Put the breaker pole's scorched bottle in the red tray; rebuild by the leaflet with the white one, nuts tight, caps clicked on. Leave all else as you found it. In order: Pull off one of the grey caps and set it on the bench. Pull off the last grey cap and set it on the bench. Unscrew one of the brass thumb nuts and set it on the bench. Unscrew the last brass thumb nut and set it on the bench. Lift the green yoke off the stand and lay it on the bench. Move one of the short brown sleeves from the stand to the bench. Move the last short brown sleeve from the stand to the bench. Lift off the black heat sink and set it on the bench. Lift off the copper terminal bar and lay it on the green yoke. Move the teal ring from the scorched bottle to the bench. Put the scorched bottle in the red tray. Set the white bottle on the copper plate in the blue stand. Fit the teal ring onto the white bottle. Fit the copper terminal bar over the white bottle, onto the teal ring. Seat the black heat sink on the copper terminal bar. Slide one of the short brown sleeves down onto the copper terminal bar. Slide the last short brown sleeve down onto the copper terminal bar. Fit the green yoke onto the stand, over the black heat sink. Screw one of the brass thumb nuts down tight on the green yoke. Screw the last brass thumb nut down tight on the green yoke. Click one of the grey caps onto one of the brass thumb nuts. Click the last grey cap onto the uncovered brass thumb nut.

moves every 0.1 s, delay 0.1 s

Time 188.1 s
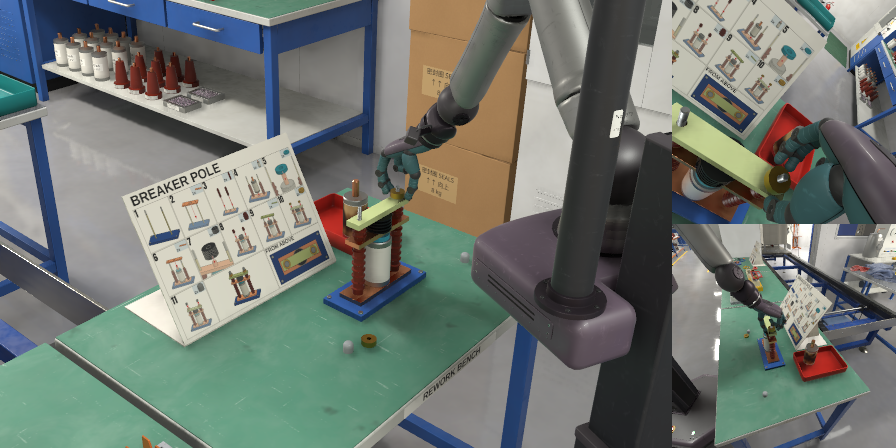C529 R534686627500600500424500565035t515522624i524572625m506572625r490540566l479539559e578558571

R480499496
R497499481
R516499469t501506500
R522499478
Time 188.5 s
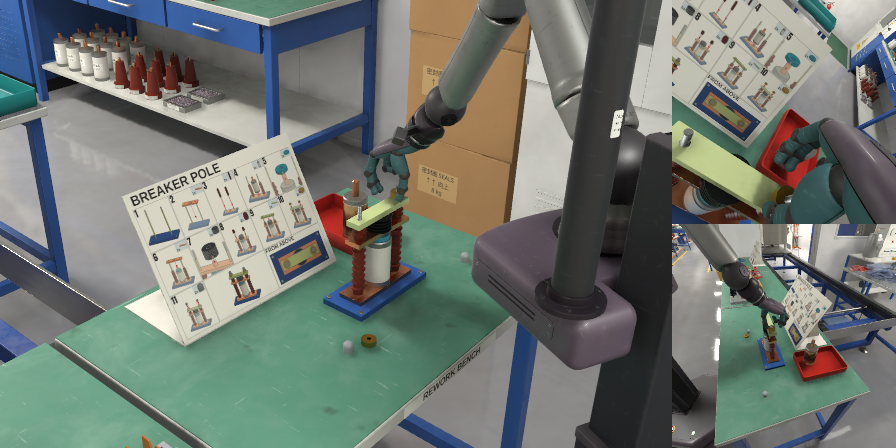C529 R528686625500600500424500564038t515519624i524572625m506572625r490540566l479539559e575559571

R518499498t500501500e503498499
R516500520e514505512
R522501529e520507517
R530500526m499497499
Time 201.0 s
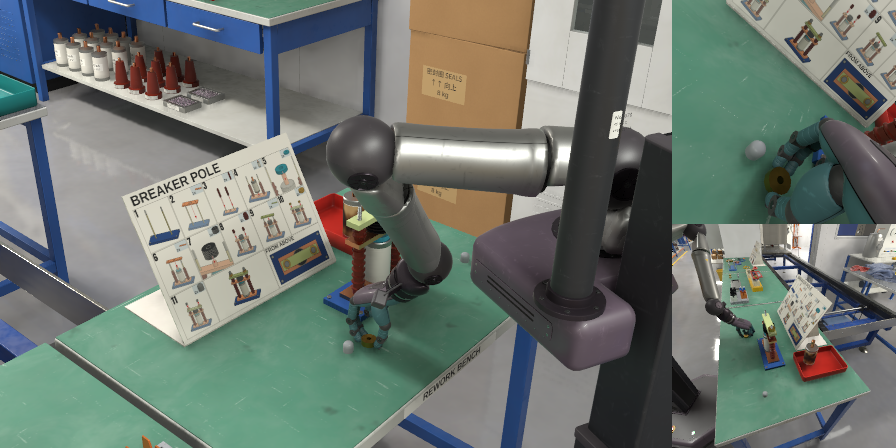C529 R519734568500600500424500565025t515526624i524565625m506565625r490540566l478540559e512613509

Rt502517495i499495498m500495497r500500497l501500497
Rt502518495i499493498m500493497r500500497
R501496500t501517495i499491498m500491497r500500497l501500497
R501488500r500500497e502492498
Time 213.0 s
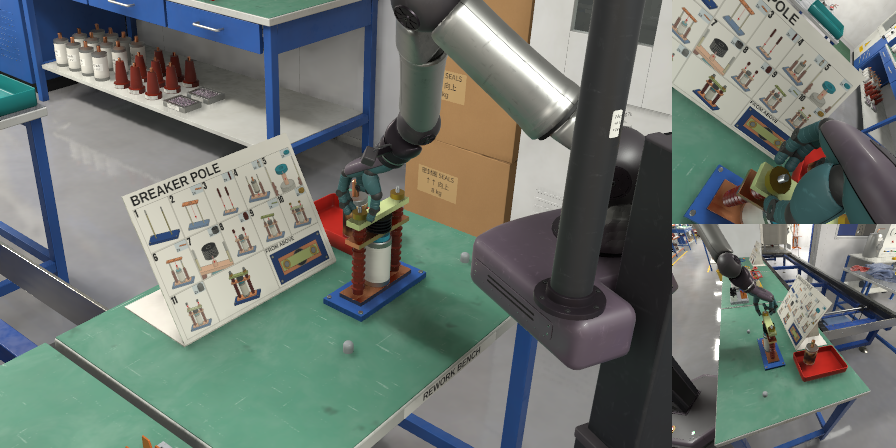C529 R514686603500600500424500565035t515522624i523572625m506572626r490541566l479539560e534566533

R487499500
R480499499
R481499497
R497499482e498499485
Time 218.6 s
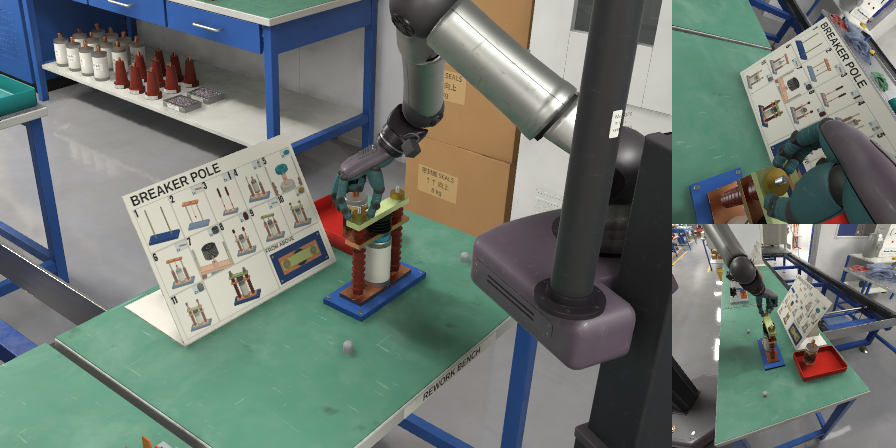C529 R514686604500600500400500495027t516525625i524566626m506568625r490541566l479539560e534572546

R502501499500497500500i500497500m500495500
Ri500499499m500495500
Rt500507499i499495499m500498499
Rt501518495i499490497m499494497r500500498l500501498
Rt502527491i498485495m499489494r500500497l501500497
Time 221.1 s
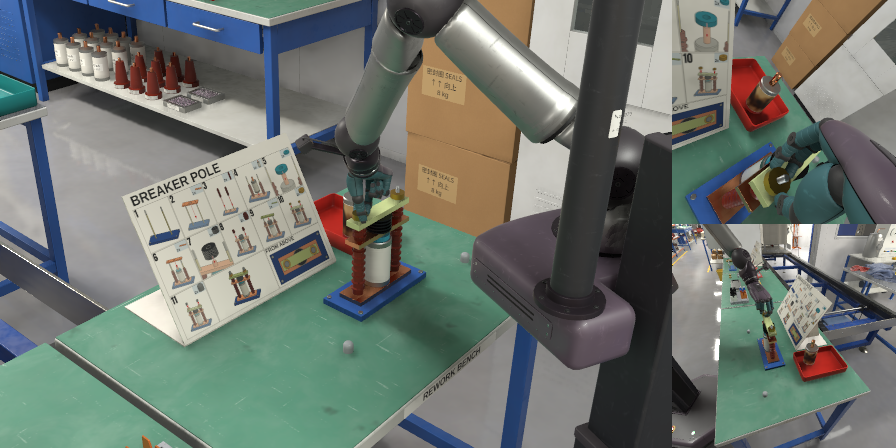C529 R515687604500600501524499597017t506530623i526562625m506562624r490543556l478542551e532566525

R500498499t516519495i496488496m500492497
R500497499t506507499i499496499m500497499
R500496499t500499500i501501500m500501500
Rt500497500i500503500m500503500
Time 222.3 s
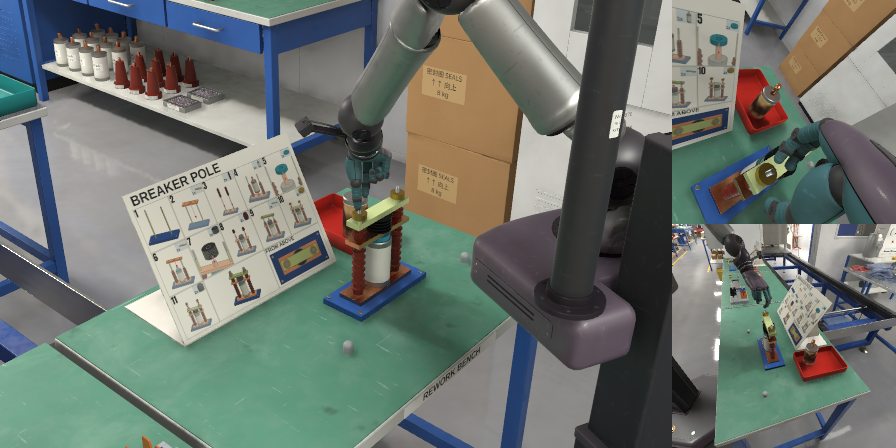C529 R513675597500600500513500599036t514521624i524572625m507573625r490542563l478540557e540557520

R497511467500477500500
R498522472499477500500r500499501l501500501
R499531475499477500500t501500500r500499501
R499540475500476500500r500499501
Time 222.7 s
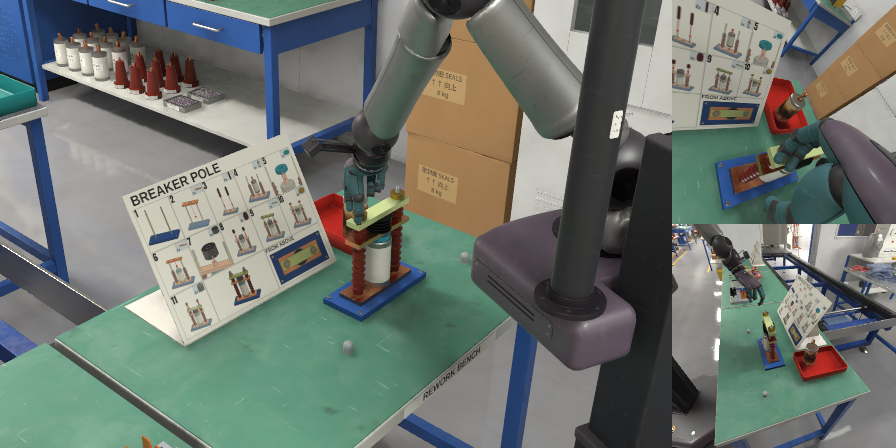C529 R512679586500600500487500599035t514522624i524572625m507572625r490541565l479539559e540556511

R499548473500475500500
R498553472500475501500
R498556472500475501500e462591448
R498558473500475501500e470595453
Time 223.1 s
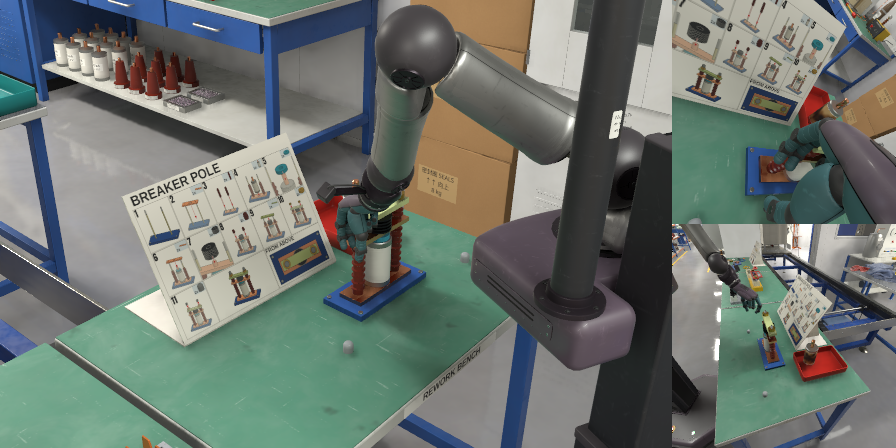C529 R511695578500600500460500592035t515522624i524572625m506572625r490540566l479539559e527574497

R498559472500474501500
R498558472500475501500
R498556473500476501500e496581473
R499548477500480501500
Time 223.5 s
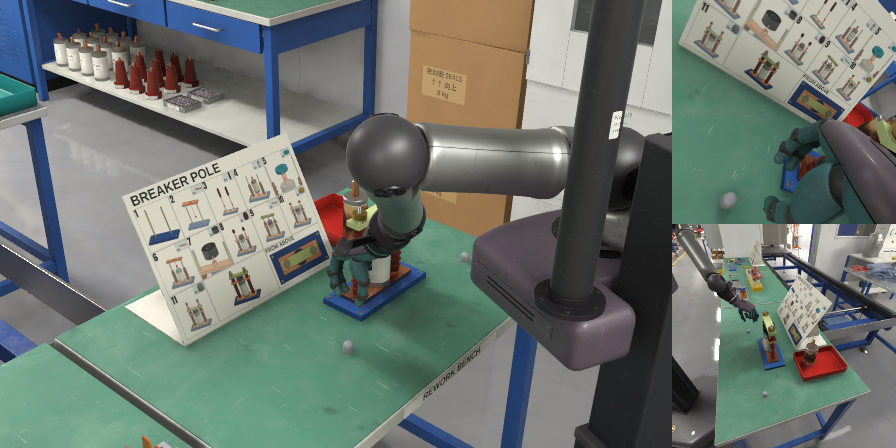C529 R510714569500600500436500577035t515522624i524572625m506572625r490540566l479539559e519603484

R499537483500484500500
R500521490
R500510495
hold
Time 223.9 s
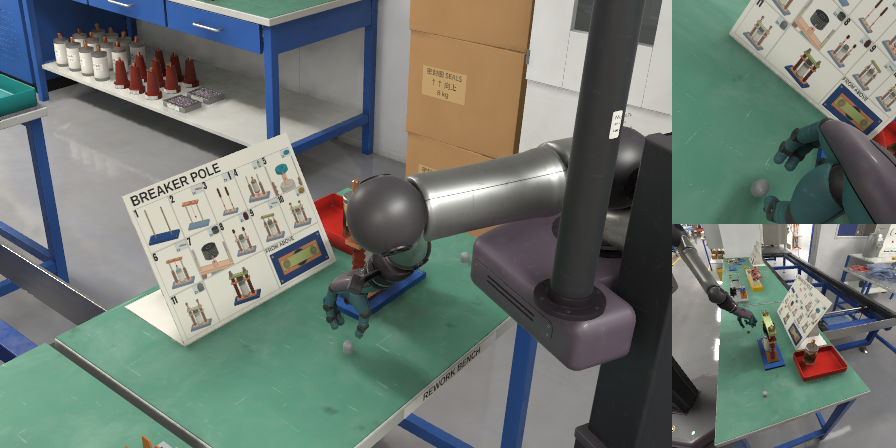C529 R509726563500600500424500565035t515522624i524572625m506572625r490540566l479539559e519622479

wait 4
R501499501
hold
hold
hold
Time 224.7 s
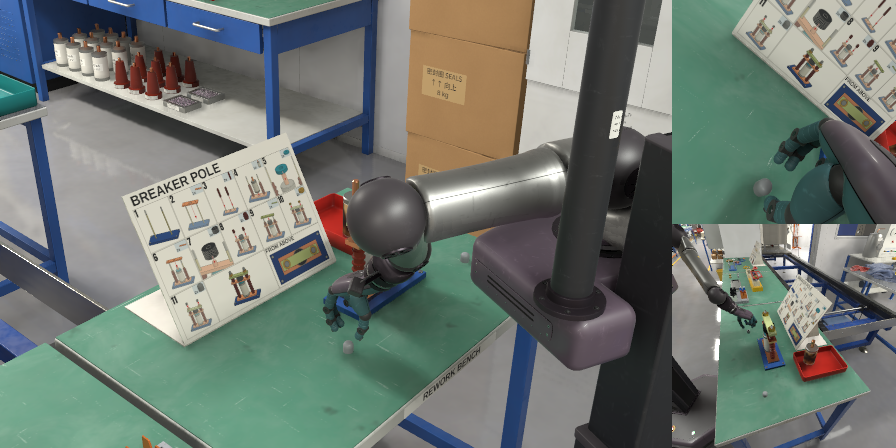C529 R509726563500600500424500565035t515522624i524572625m506572625r490540566l479539559e519622479

R501507500
R502514500
R502520500
R501521500t500504500i499495500m500496500e502522499
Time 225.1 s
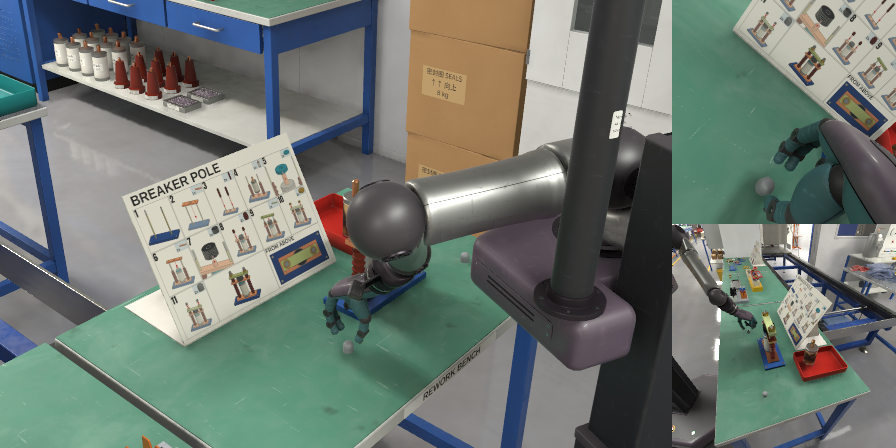C529 R509728563500600500424500565035t515522624i524572625m506572625r490540566l479539559e519624479

R502517500e503520497
R501512499i500494500m500496500e502513499
Rt500503500i500495500m500496500
Rt500503500i500495500m500496500
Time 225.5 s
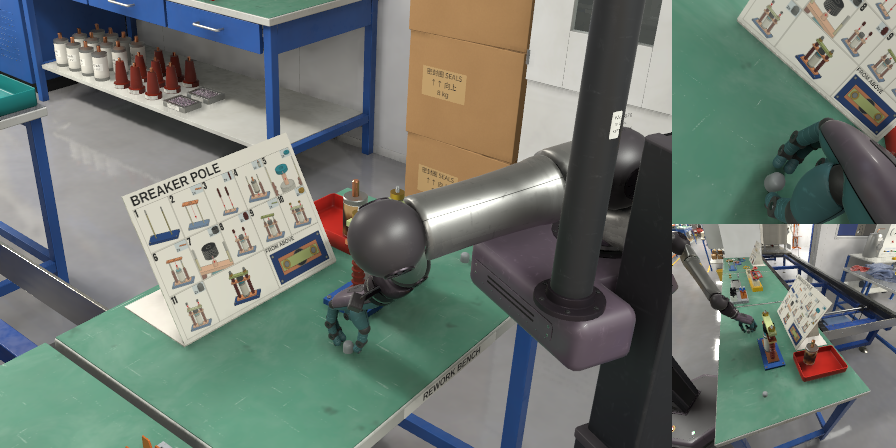C529 R509734563500600500424500565026t515526624i524566626m506568625r490540566l479539559e520630479

Rt500503500i500494500m500496500
Rt500503500i500494500m500496500
Rt500503500i500494500m500496500
Rt500504500i500494499m500495500
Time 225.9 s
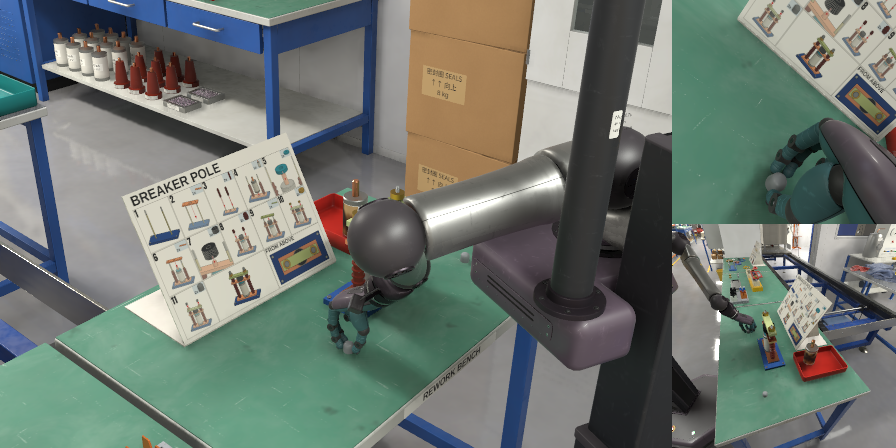C529 R509734563500600500424500565017t515529624i524559626m506563625r490540566l479539559e520630479

Rt500499500i500499499m500495500
Rm500495500
Rm500495500
Rt500507498i499497499m500499499
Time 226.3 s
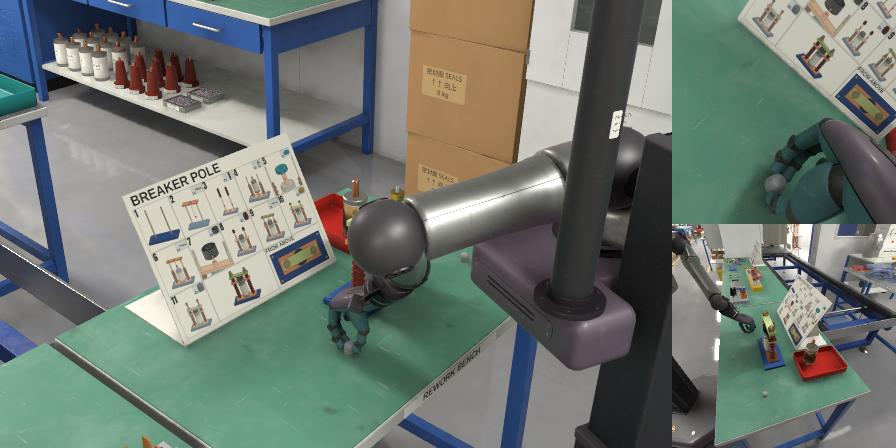C529 R509734563500600500424500565015t515527624i524558625m507557625r490540566l479539559e520630479

R501496500t501514497i499494499m500498498r500501498l500500498
R501488501t501516496i499493498m499497497r500500497
R501474504m499495498r500500497l501500497e498479500
R502457510t501512497i498492497m499494497r500500497e496466505
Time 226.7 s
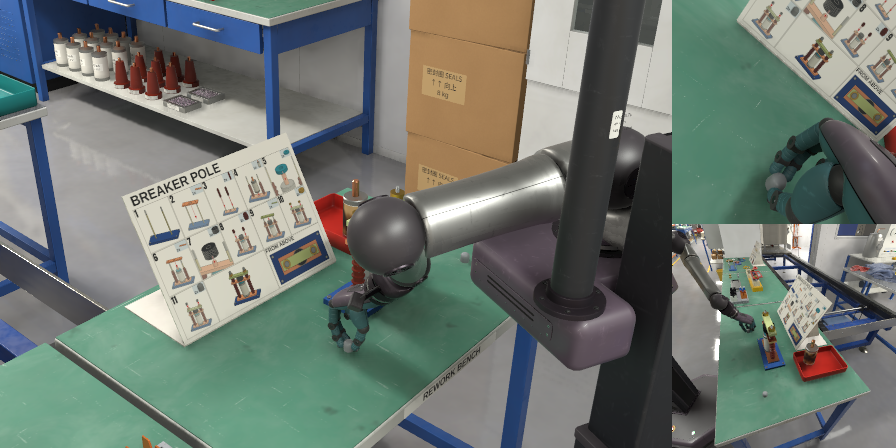C529 R509732564500600500424500565012t515531624i524557626m506558625r490540564l479540557e519629479

R503444515r500500497l501501498
R504436521r500500497l500500498e496447516
R505434524e498444519
R505433526t502513496i498492497r500501497l500500498e501443521
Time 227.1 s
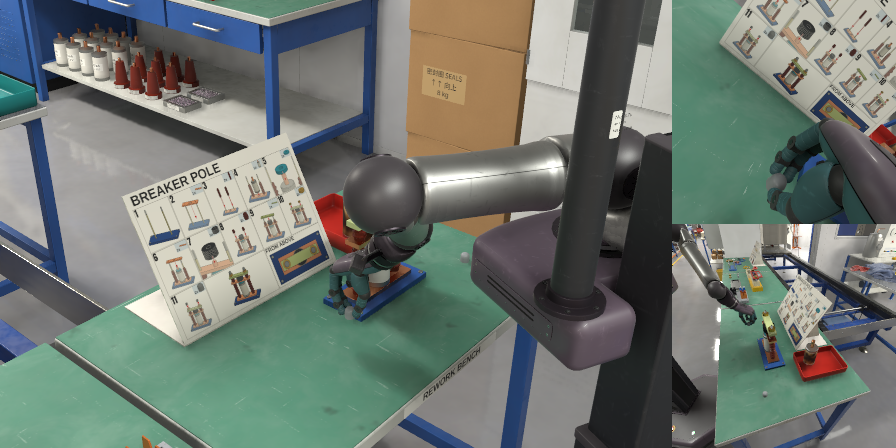C529 R510712570500600500424500565011t515531624i524557625m506557624r490540560l479540554e518612483

R505433527l500501498e504441523
R505434530m500495498r500501498l500501498e507443524
R507439536t501512497r499501498l500501498e507449529
R507444543e506458534
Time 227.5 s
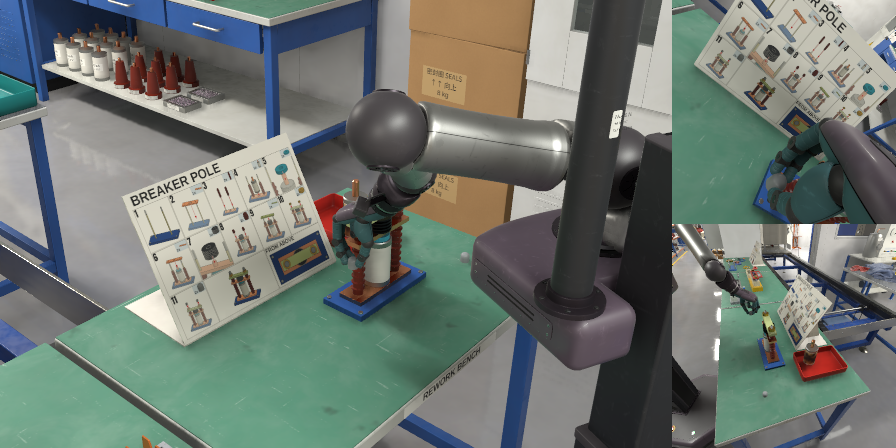C529 R511694578500600500424500565011t515531624i523557625m506557624r490541557l479541552e519597489

R508453550e503470541
R508464557r500502499l500501499e499482548
R508476554e497493547
R507486545e496500540
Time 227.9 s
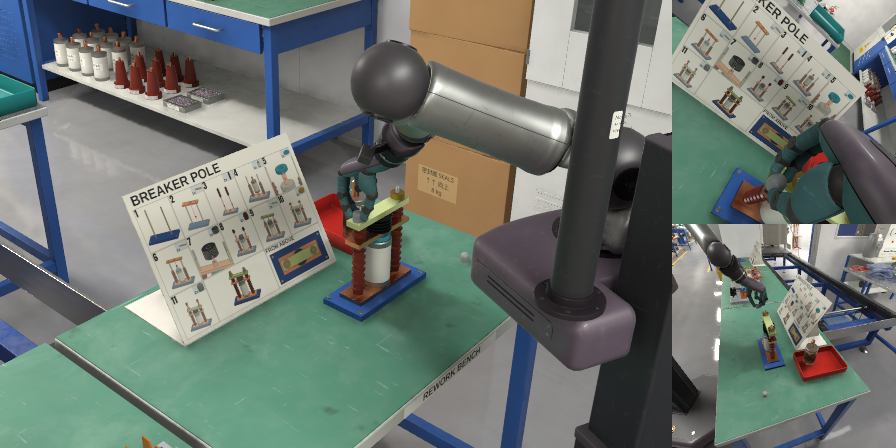C529 R513679594500600500424500565011t514531624i523557625m506557625r490543556l478542551e520586501

R505493529
hold
R502498505
hold
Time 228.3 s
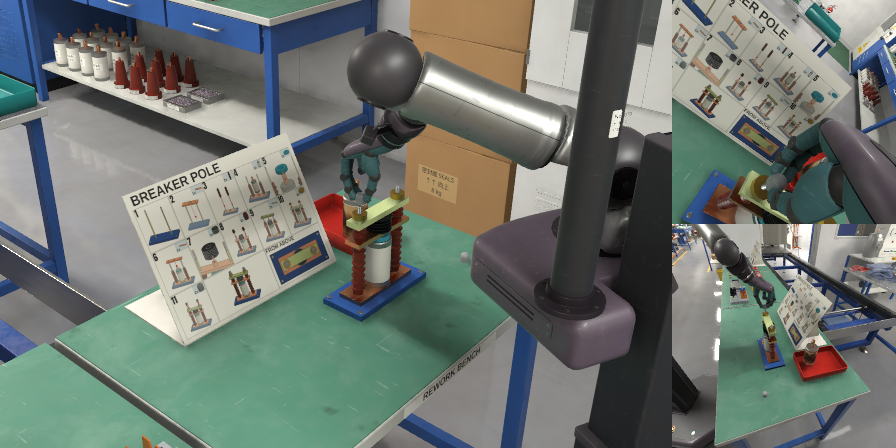C529 R514677604500600500424501565011t514531624i523557625m506557625r490543556l478542551e519586512

hold
R500502500t502515496i499491497
R499505500t502518494i498489496m500493497
R499508500
R500509500t502518494i498488496m500492497
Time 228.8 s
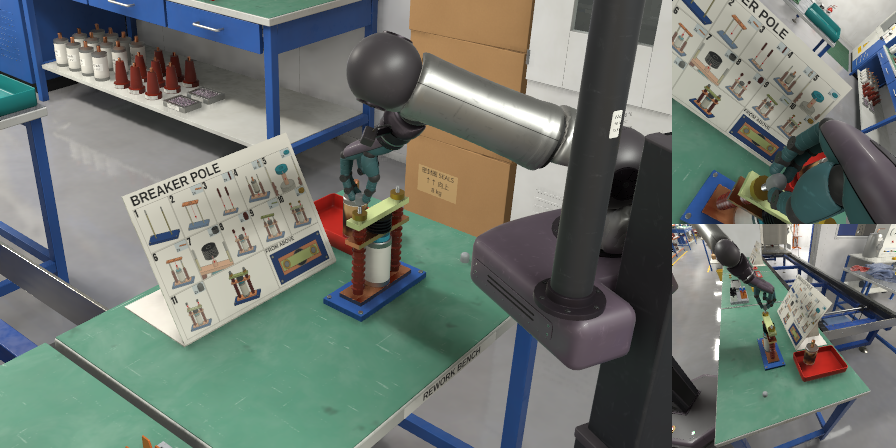C529 R514678604500600500424500565011t514532624i524557625m506557625r490543556l478542551e519586512

R501510500
R502510500
R502513499t503521493i496487495m500490496
R502515499t503523492i496486494m499489495
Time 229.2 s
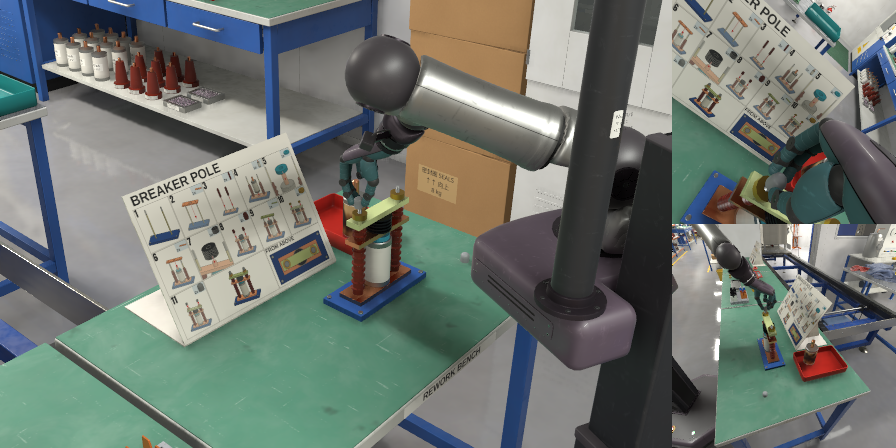C529 R514680604500600500424500565010t514532624i525556626m506557625r490543556l478542551e518588513

R501510500t504522493i496488495m499490496
R501510500t504525491i497488494m499491495
R501510500t504528489i497488495m500489494
R501509500
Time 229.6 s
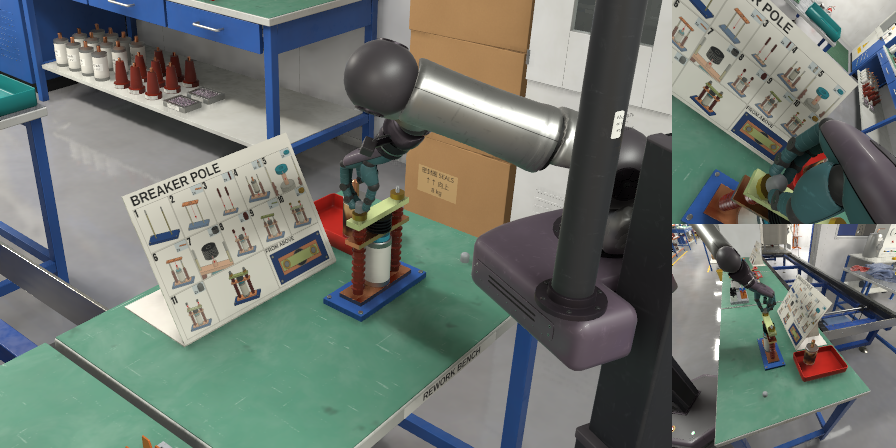C529 R514682604500600500424500565010t513530624i524554625m506556624r490543556l478542551e518589514

R501503500
R501499499e500501498
R501498500e500501497
R501498500
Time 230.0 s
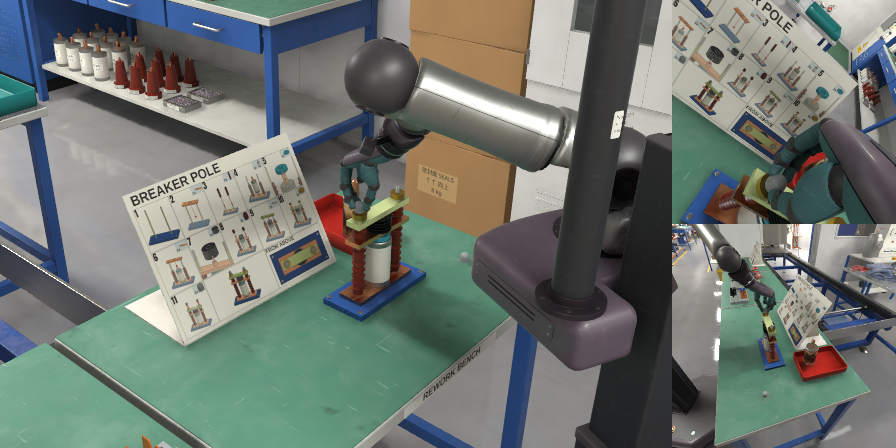C529 R514682604500600500424500565010t514531624i524554625m507556624r490543556l478542550e518589514

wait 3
R501500500t502514496i498494498m499494497
R501501500t499500500i500499500m500499500
Rt500498500i500502500m500502500
R501500500t500497500i500504500m500505500
R503493500t501492499i501514500m500513500r500499502l500499501
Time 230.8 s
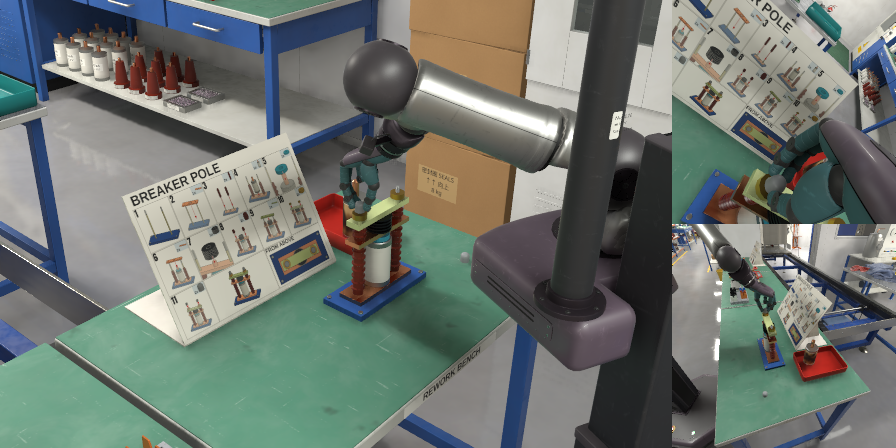C529 R514681604500600500424500565013t513528625i525555625m507557625r490543556l478542551e518589514

R507485503t501489499i501519499m500515500r500496504l501497503
R521478512t501494500i499512500m500510501r500499505l500498504
R536477524t501500500r500499503l501499506e505490527
R550482534r500501505e505495543
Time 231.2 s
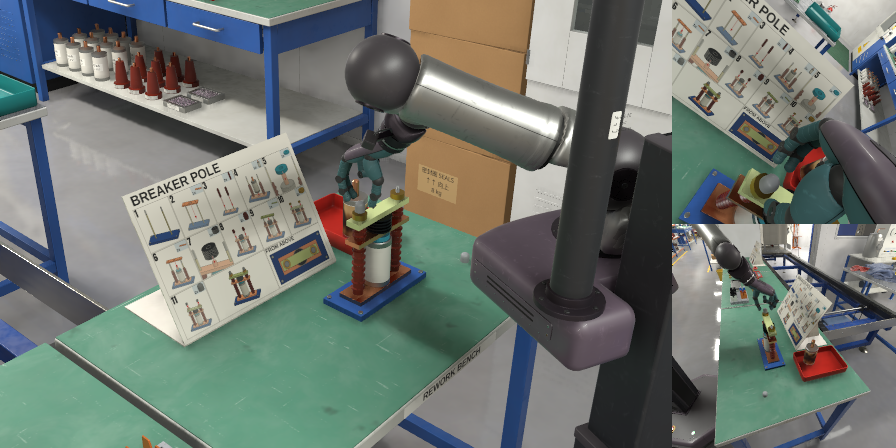C529 R515678605500600500424500565039t514519624i525572625m507571625r490540559l478540553e519587514

R557489539l501500504e506501554
R560499540i500499500l500500502e508506561
R560509540r500500502e510513564
R557522537l500499501e512521566
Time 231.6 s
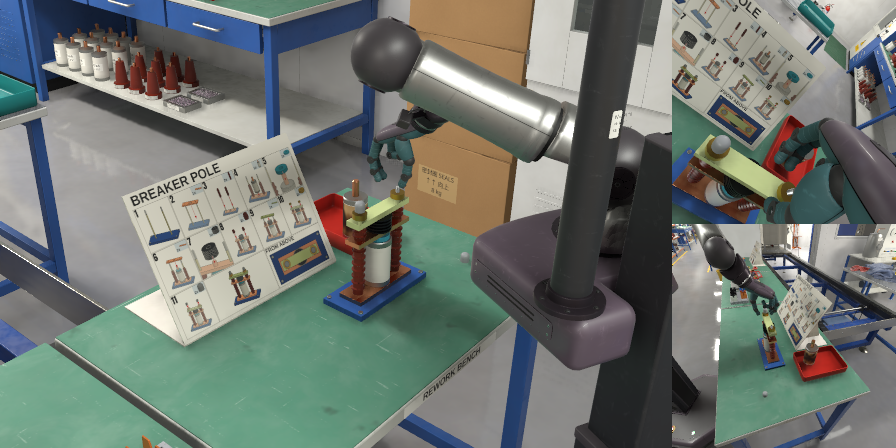C529 R532674617500600500424500565036t515521624i524572625m507572626r490541564l479540559e521586530

R553533535r500499501e513529564
R547544531r500499501e515535561
R543552528e516540556
R539557525e518544552
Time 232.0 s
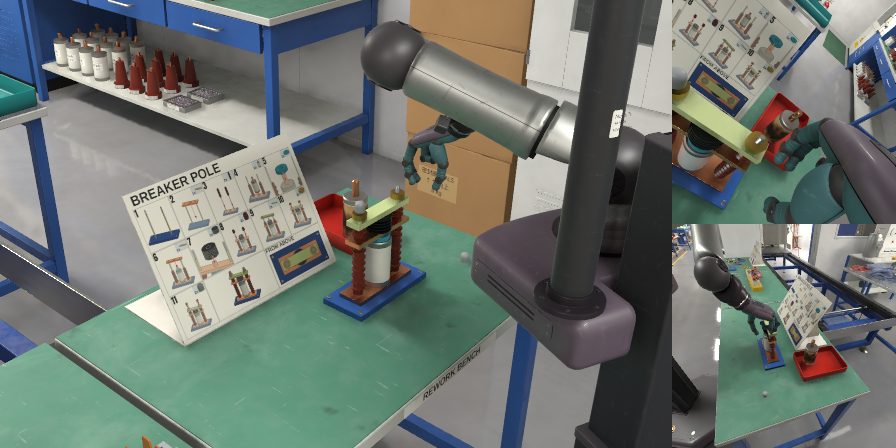C529 R549683629500600500424500565036t515521624i524572625m507572626r490540566l478539560e525594551

R537560523e520547548
R536561522e524547545
R535561522e526548541
R534560522e529548538
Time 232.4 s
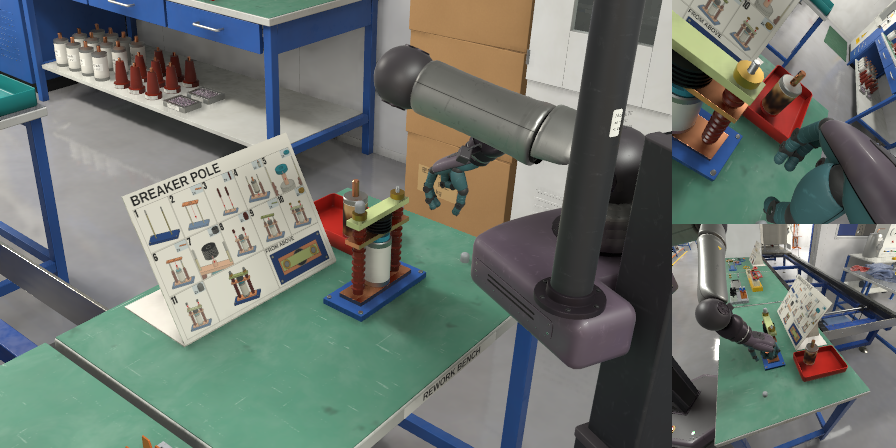C529 R561702637500600499424501565036t515521624i524572625m507572626r490540566l478539560e531608567

R533556521
R527546517
R520534512
R511519507
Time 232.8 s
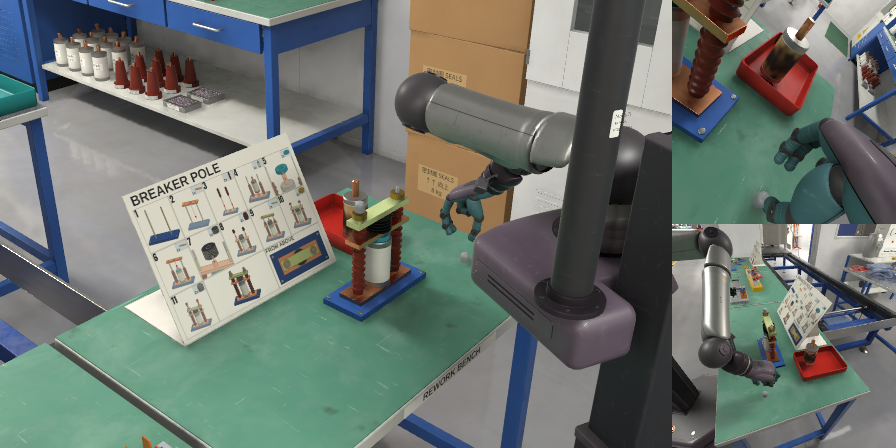C529 R572721644500600499424501565036t515521624i524572625m507572626r490540566l478539560e541622579

R506509503
hold
hold
hold
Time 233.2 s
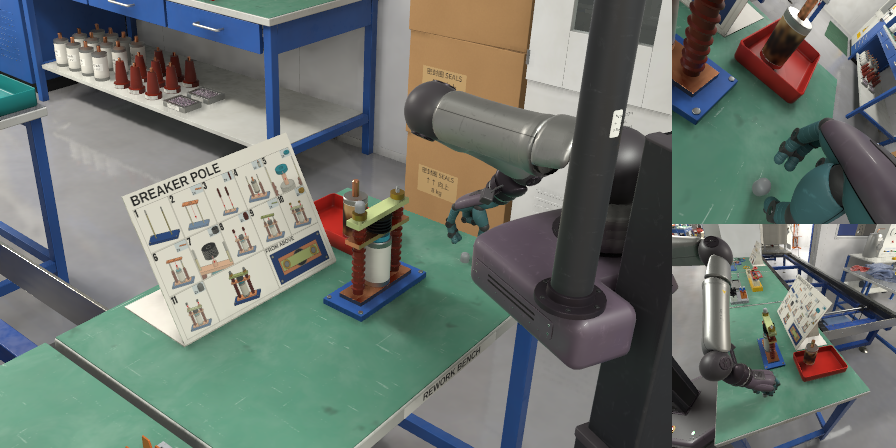C529 R575726646500600500424500565036t515521624i524572625m507572626r490540566l478539560e544626581

R500506499
R501513498
R501520498e503515501
R501521498t500504500i500496500m500494499e504517501
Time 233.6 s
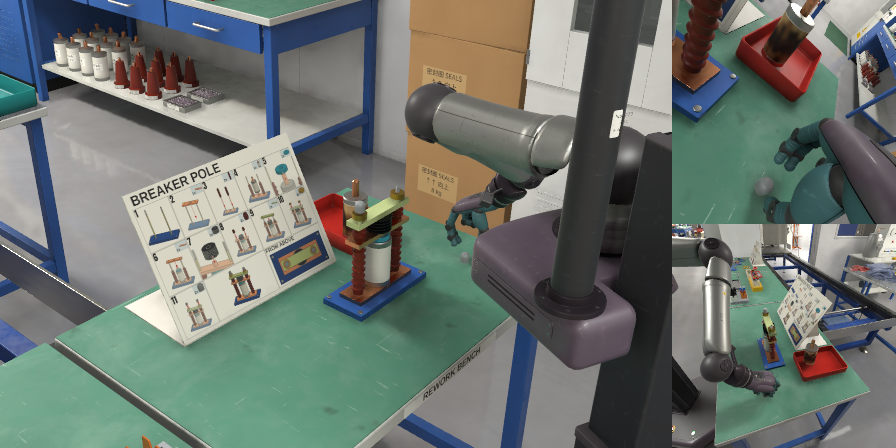C529 R574728646500600500424500565036t515521624i524572625m507572626r490540566l478539560e544627581

R501517499m500494499
R501511499i500495500m500495500
R501506499t500503500i500496500m500496500
Ri500496500m500496500
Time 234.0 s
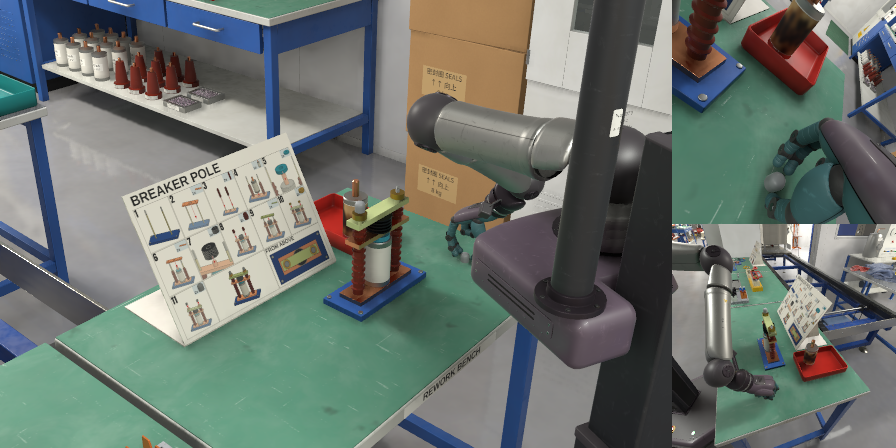C529 R575734645500600500424500565027t515525624i524567625m507566625r490540566l478539560e546632581

Rt500503500i500495500m500495500
Rt500503500i500495500m500496500
Rt500503500i500495500m500496500
Rt500503500i500495500m500495500
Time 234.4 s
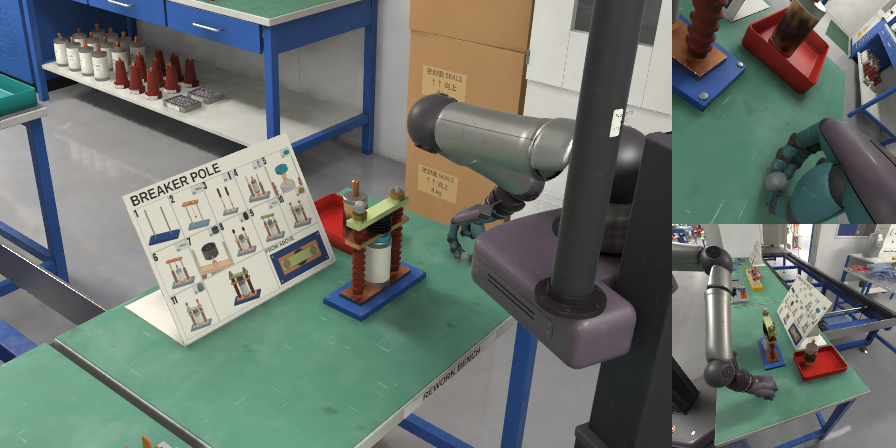C529 R575734645500600500424500565018t515528624i524561625m507561625r490540566l478539560e546632581

Rt500504500i500495500m500495500
Rt500501500i500499500m499500500
Rt501508498i499497498m499498498r500500499l500501499
Rt501515496i498494498m499495497r500500497l501500497
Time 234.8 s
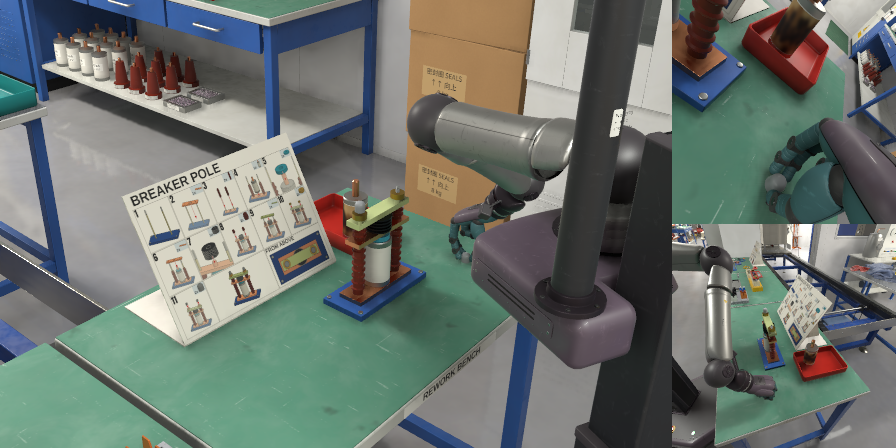C529 R574734645500600500424500565015t515529624i524558626m506558625r490540566l478539560e546632581

Rt502518494i498492497m500492496l501501497
R501498499r500500497
R500491499t502517495i498490497m500492497r500500497l501500497
R500481499t501516495i498489496l500500498
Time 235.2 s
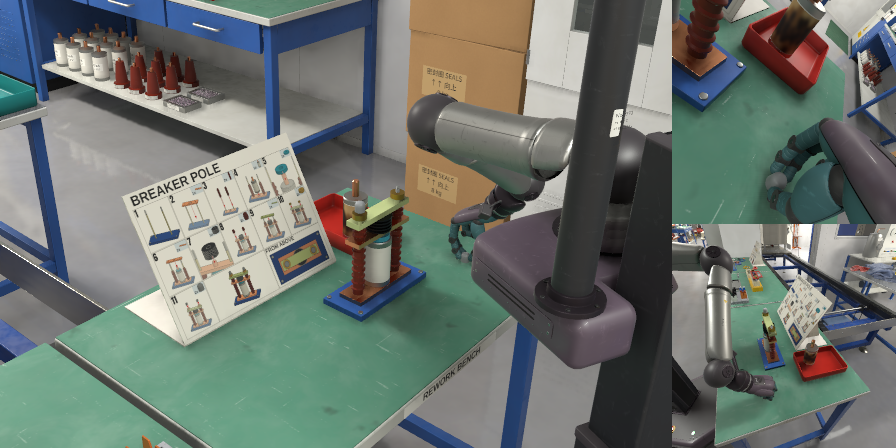C529 R575734645500600500424500565011t515532624i524558625m506558625r490540562l479540557e546632581

R497463498r500500497l500500498
R494448496r500500497l500500498e486467491
R487437493
R482433490i498490496r500501498l500501498e477457478
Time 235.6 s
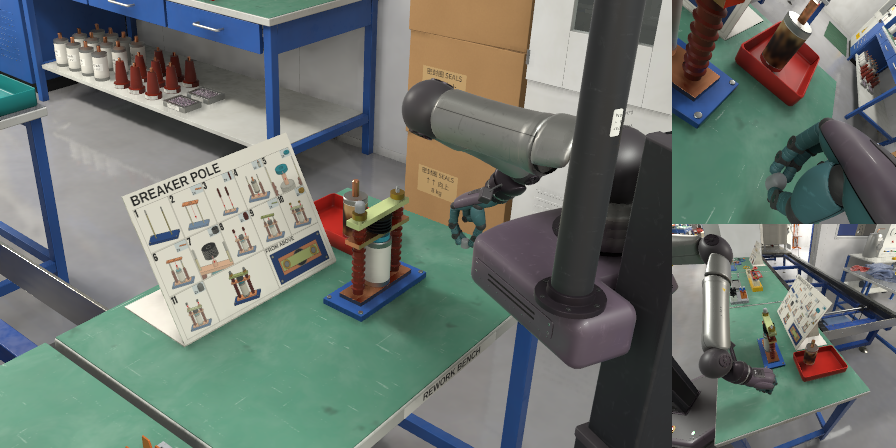C529 R573722645500600500424500565011t515532624i524557625m506557625r490540559l479540554e543625580

R475433487e475456472
R469435485
R464439482r499501499l500501499
R459443480
